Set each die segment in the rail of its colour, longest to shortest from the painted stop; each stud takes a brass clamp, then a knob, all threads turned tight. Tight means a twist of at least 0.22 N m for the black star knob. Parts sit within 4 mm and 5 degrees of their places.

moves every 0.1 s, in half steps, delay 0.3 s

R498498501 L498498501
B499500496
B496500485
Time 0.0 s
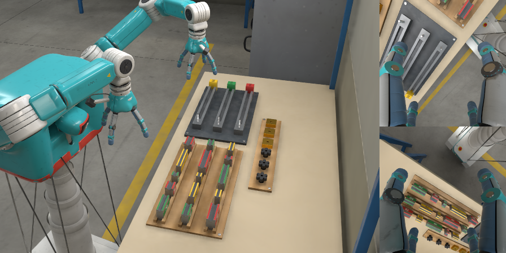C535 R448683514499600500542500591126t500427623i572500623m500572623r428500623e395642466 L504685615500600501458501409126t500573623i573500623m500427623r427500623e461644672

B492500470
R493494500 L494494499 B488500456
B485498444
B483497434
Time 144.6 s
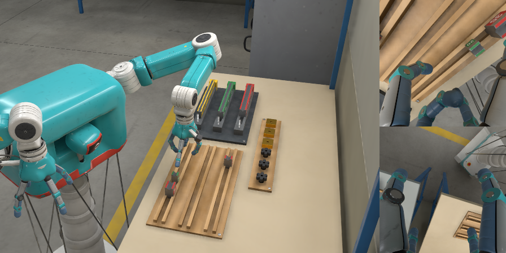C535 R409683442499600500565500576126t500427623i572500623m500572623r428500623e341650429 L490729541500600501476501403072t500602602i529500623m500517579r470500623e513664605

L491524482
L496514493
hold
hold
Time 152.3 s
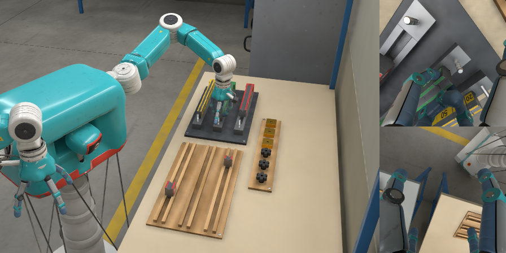C535 R409682442499600500565500576126t500427623i572500623m500572623r428500623e341650429 L527736618497600501475500403072t500602602i515500626m500517579r484500626e478665666

hold
Li508500500r492500500
Li507500500r493500500
Li507500499r493500499
L498500501i508500499r493500499
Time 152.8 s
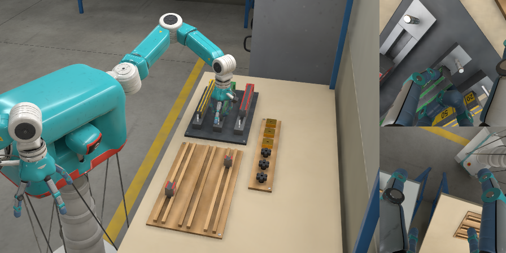C535 R409683442499600500565500576126t500427623i572500623m500572623r428500623e341650429 L527736618497600501475500403072t500602602i515500626m500517579r484500626e478665666

Li507500499r493500499
Li507500499r493500499
Li505500499r495500499
Lr497500499
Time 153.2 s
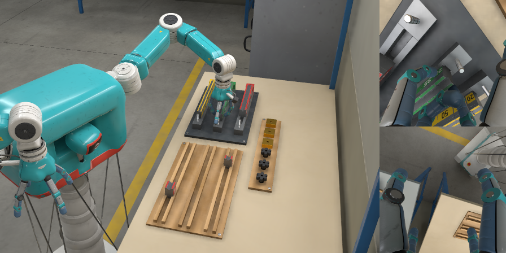C535 R409682442499600500565500576126t500427623i572500623m500572623r428500623e341650429 L527737618497600501475500403072t500602602i523500624m500517579r476500625e478665666

hold
hold
L500480500
L498462497
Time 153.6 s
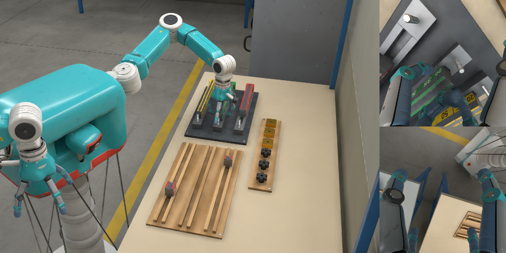C535 R409682442499600500565500576126t500427623i572500623m500572623r428500623e341650429 L527737618497600501475500403072t500602602i529500623m500517579r471500624e478665666

L488460477
L477466453
L467480431
L461492416
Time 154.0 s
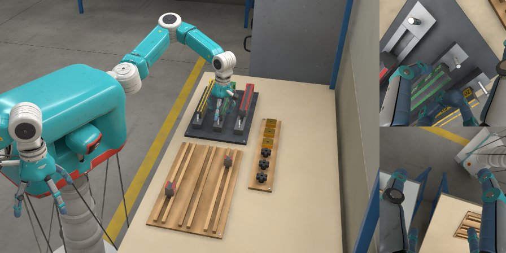C535 R409682442499600500565500576126t500427623i572500623m500572623r428500623e341650429 L526731616497600501475500403072t500602602i529500623m500517579r470500624e478664666

L460496412
L459496410
L457498411
L458498413
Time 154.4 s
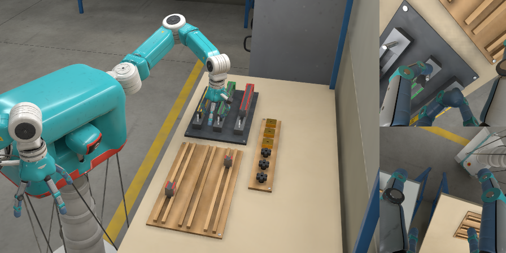C535 R409682442499600500565500576126t500427623i572500623m500572623r428500623e341650429 L519728599497600501475500403072t500602602i529500623m500517579r470500624e485664661

L460498412499500498500
L457498411e554496428
L457498411e549492421
L457496411
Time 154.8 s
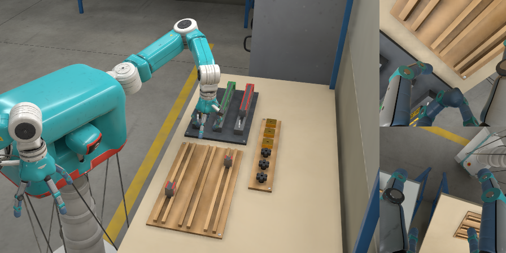C535 R409682442499600500565500576126t500427623i572500623m500572623r428500623e341650429 L510728579498600501475500403072t500602602i529500623m500517579r470500624e498665649

L458498413
L460498412
L458498413499500498500
L457496411
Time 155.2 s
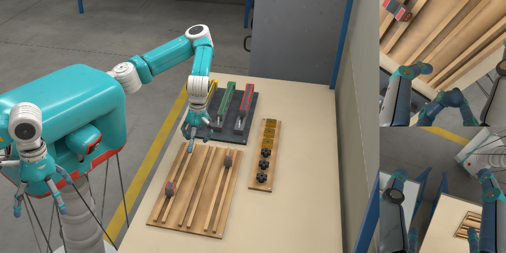C535 R409682442499600500565500576126t500427623i572500623m500572623r428500623e341650429 L500728559498600501475500403072t500602602i529500623m500517579r470500624e508664630

L457496411e512494397
L458498413e504494398
L458500413
L459504414
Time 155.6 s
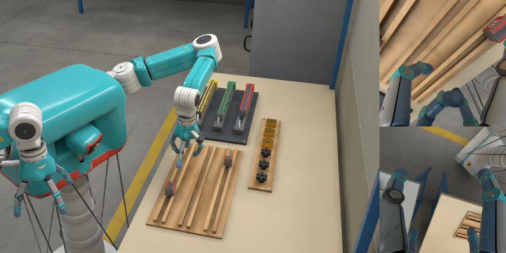C535 R409682442499600500565500576126t500427623i572500623m500572623r428500623e341650429 L491728539499600501475501403072t500602602i529500623m500517579r470500624e513664607

L464510426497500499500
L471516443
L481522467499500498500
L491524482
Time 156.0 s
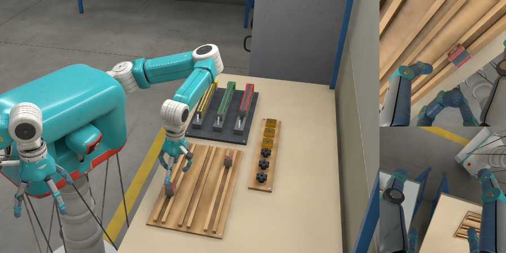C535 R409683442499600500565500576126t500427623i572500623m500572623r428500623e341650429 L483730520499600501475500403072t500602602i529500623m500517579r470500624e512665586

L496514493
hold
hold
hold
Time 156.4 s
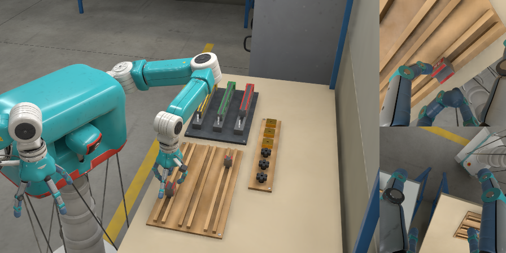C535 R409683442499600500565500576126t500427623i572500623m500572623r428500623e341650429 L480735515500600500475500403072t500602602i529500623m500517579r470500624e511668579

L501508502
L502518503
L499520503
L498518501
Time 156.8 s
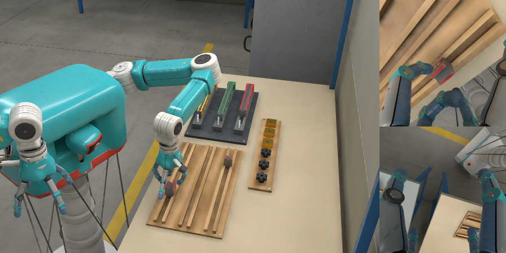C535 R409682442499600500565500576126t500427623i572500623m500572623r428500623e341650429 L480736515500600500475500403072t500602602i529500623m500517579r470500624e511668579

L498512501
L498508501
hold
hold
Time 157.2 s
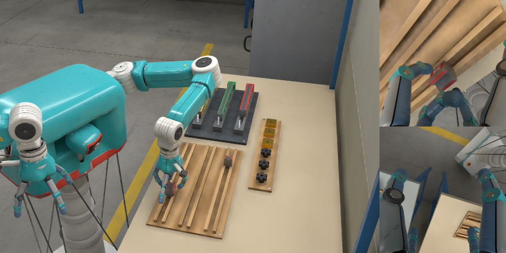C535 R409683442499600500565500576126t500427623i572500623m500572623r428500623e341650429 L480740515500600500475500403072t500602602i529500623m500517579r470500624e511671579

hold
Li493500502r507500502
hold
Li493500501r507500501
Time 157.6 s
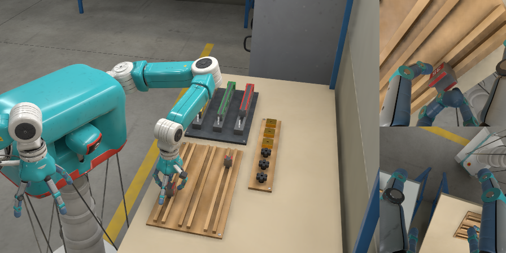C535 R409683442499600500565500576126t500427623i572500623m500572623r428500623e341650429 L480741515500600500475500403072t500602602i529500623m500517579r470500624e511671579

Li492500500r509500500
Li491500499r510500499
Li491500499r510500499
Li490500498r511500497
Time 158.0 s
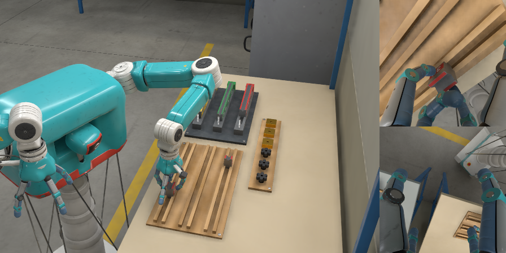C535 R409683442499600500565500576126t500427623i572500623m500572623r428500623e341650429 L480741515500600500475500403072t500602602i522500625m500517579r478500625e511671579

Li490500498r513500496
L501498502i488500497
Lr512500496
hold
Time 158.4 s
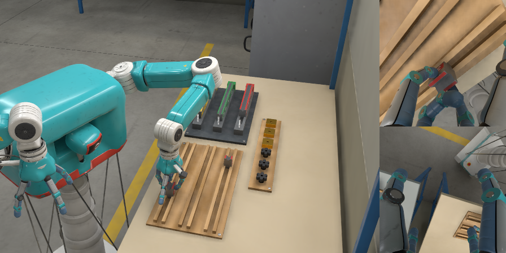C535 R409682442499600500565500576126t500427623i572500623m500572623r428500623e341650429 L480740515500600500475500403072t500602602i519500626m500517579r482500626e511671579

Lr513500495
L498498501i490500496
L498486501
L498470501
L498450501
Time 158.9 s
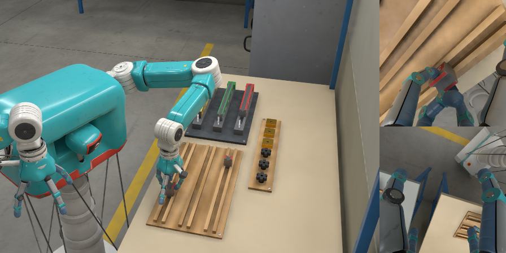C535 R409683442499600500565500576126t500427623i572500623m500572623r428500623e341650429 L481740515500600500475500403072t500602602i518500627m500517579r481500627e511671579

L500432504e494462513
L513428525e497460533
L527434547e504464562
L543456567
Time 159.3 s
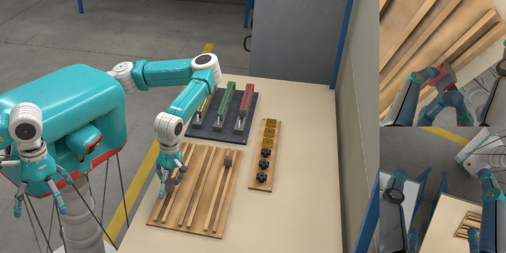C535 R409682442499600500565500576126t500427623i572500623m500572623r428500623e341650429 L481731516500600500475500403072t500602602i519500627m500517579r482500627e510666581

L553478583
L557492589
L557496589
L556496588
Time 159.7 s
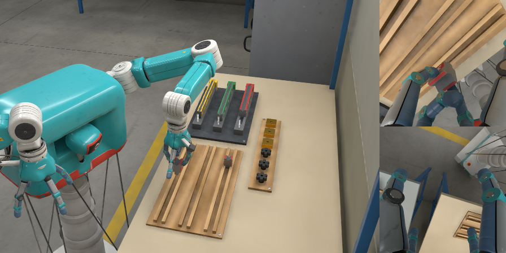C535 R409683442499600500565500576126t500427623i572500623m500572623r428500623e341650429 L490722529500600500475500403072t500602602i519500627m500517579r482500627e512661598

L555494586
L556494588
L556496588e472502589
L556496588e466500584
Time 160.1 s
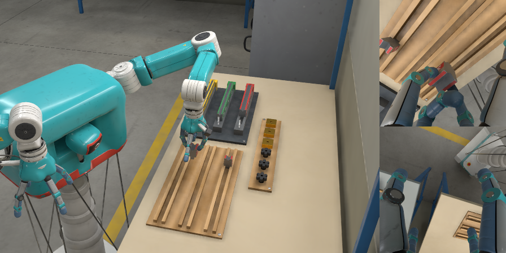C535 R409682442499600500565500576126t500427623i572500623m500572623r428500623e341650429 L503722548500600500475500403072t500602602i519500627m500517579r482500627e511663621

L558496587e464504578
L558496587e463504569
L558496587e462500560
L556496588
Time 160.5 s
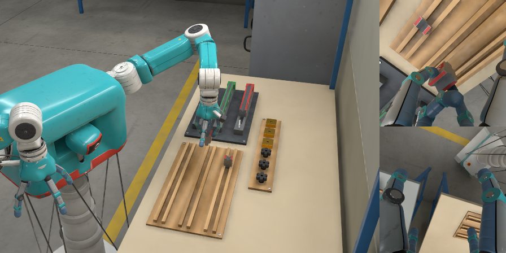C535 R409683442499600500565500576126t500427623i572500623m500572623r428500623e341650429 L516722568500600500475500403072t500602602i519500627m500517579r482500627e504664639

L556496588
L556496588
L556494588
L555494586
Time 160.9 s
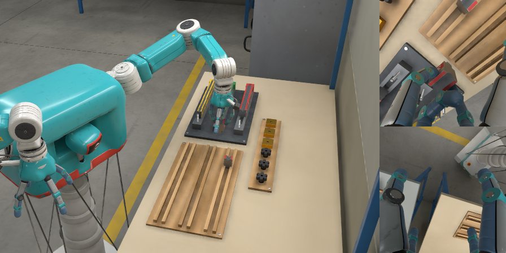C535 R409682442499600500565500576126t500427623i572500623m500572623r428500623e341650429 L529722587499600500475500403072t500602602i519500627m500517579r482500627e495664651

L557496585
L556500583500500500500
L549506576
L533524552
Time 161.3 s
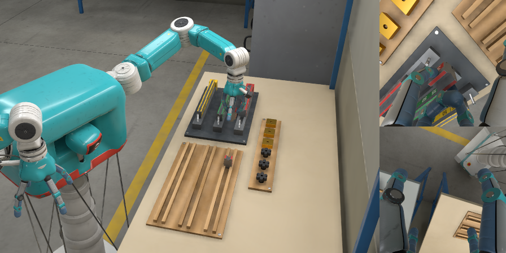C535 R409682442499600500565500576126t500427623i572500623m500572623r428500623e341650429 L541722606499600500475500403072t500602602i519500627m500517579r482500627e490665657

L517540527
L505538508
L499524503
L497510499
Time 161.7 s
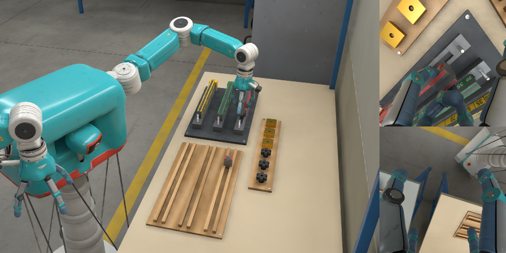C535 R409682442499600500565500576126t500427623i572500623m500572623r428500623e341650429 L549728618499600500475500403072t500602602i519500627m500517579r482500627e490666658

L497500499
hold
hold
hold
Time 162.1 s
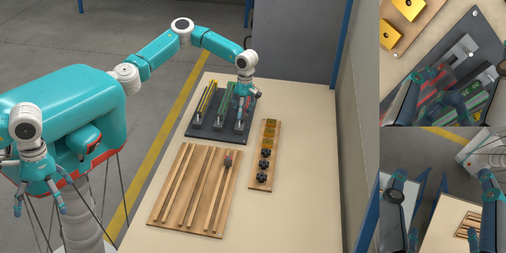C535 R409682442499600500565500576126t500427623i572500623m500572623r428500623e341650429 L549732618499600500475500403072t500602602i519500627m500517579r482500627e490666658

hold
hold
hold
L499494498
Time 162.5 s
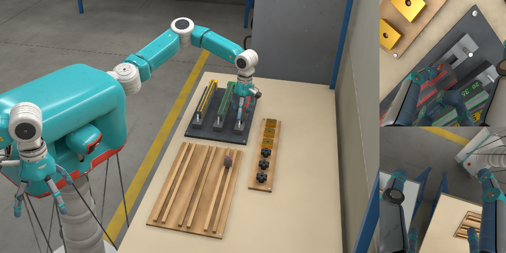C535 R409682442499600500565500576126t500427623i572500623m500572623r428500623e341650429 L549732618499600500475500403072t500602602i519500627m500517579r482500627e490666658

hold
hold
L498496501
L498498504499500498500
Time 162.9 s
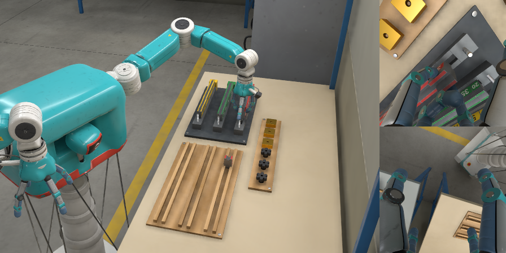C535 R409682442499600500565500576126t500427623i572500623m500572623r428500623e341650429 L549732618499600500475500403072t500602602i519500627m500517579r482500627e490666658

L497500507500500496500
L497504507500502496500
L499504506
L499506503499500498500
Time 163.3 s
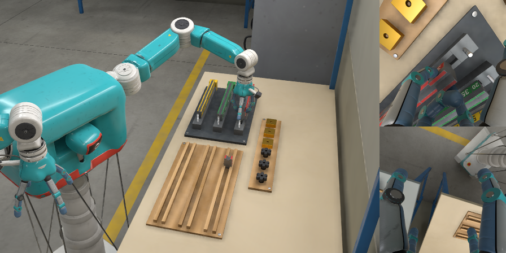C535 R409682442499600500565500576126t500427623i572500623m500572623r428500623e341650429 L549732619500600500475500403072t500602602i519500627m500517579r482500627e489666658

L500506500
L498506501
L498504501
L498504501
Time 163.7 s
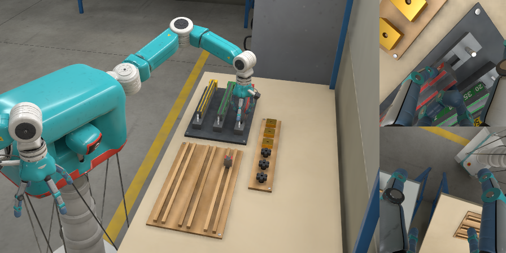C535 R409682442499600500565500576126t500427623i572500623m500572623r428500623e341650429 L549734619502600499474500403072t500602602i519500627m500517579r482500627e489666659

L499502503
hold
L499498503
hold
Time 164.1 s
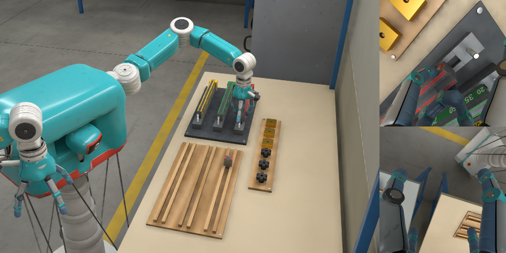C535 R409682442499600500565500576126t500427623i572500623m500572623r428500623e341650429 L549736619502600499474500403072t500602602i519500627m500517579r482500627e489666659

hold
Li508500500r493500500
Li507500499r493500499
Li507500499r493500499
Li508500499r493500499
Li505500499r493500499
L498500501i503500498r495500498
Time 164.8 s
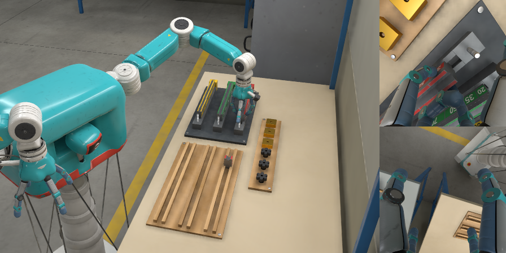C535 R409682442499600500565500576126t500427623i572500623m500572623r428500623e341650429 L549736620502600499474500403072t500602602i524500626m500517579r478500626e489666659

hold
hold
L500496500i501500499
hold
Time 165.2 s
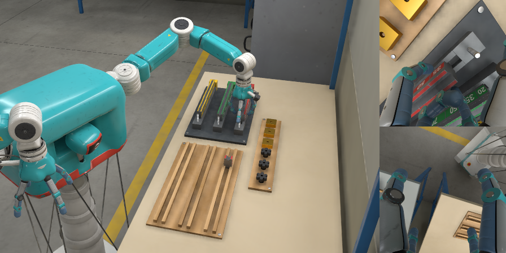C535 R409682442499600500565500576126t500427623i572500623m500572623r428500623e341650429 L549736620502600499474500403072t500602602i529500625m500517579r471500624e489666659

hold
hold
L498480501
L498464497
L491460475
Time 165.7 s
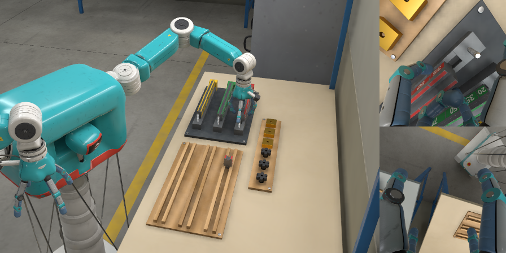C535 R409682442499600500565500576126t500427623i572500623m500572623r428500623e341650429 L550736620502600499474500403072t500602602i529500623m500517579r470500624e489666659

L483468447
L479482423501500502500
L475492409
L474496403
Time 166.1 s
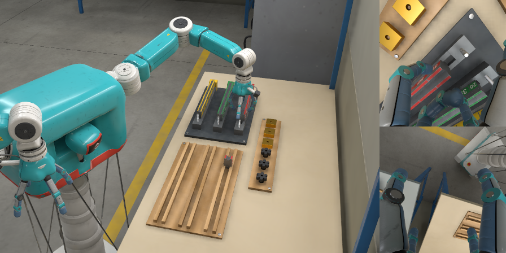C535 R409682442499600500565500576126t500427623i572500623m500572623r428500623e341650429 L548729614502600499474500403072t500602602i530500623m500517579r470500624e490666658

L473496406e535498458
L473498406
L472496404
L472498404499498503500
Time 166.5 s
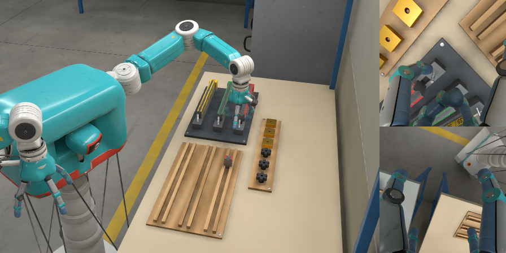C535 R409682442499600500565500576126t500427623i572500623m500572623r428500623e341650429 L542728593501600500474500403072t500602602i530500623m500517579r470500624e497666650

L474498403
L473500406
L472502408
L477510420500500500500e525502434
